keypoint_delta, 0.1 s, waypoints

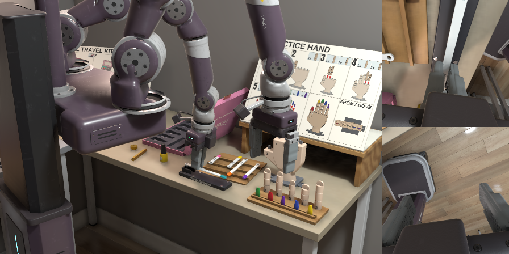R 182 482 1017, 0 100 0, 61 0 -80, 94. L 16 666 1372, -12 99 8, -61 0 -79, 9. Base. Camera 1494, 0 37 93, 100 1 0

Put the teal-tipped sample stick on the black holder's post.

R500500500500500501500500501 L500516500505500507495500493 B500500500
